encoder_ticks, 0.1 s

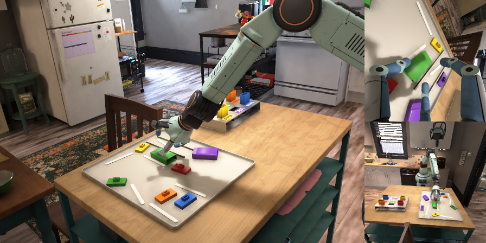R joints -20 46 93 68 -18 8, 679 186 76, 71 -2 -70, 32 -88 35, 70, tips 0 -43 147, 37 22 146, -37 22 147. Torso joints 306. Base. Camera -38 828 574, 64 -65 -40, -73 -68 -6
1817,2569,3103,2819,1839,2143,70,0,-43,147,37,22,146,-37,22,147,306,0,0,2048

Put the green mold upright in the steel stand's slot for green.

1824,2598,3096,2745,1840,2195,70,0,-43,147,38,22,147,-38,22,147,306,0,0,2048
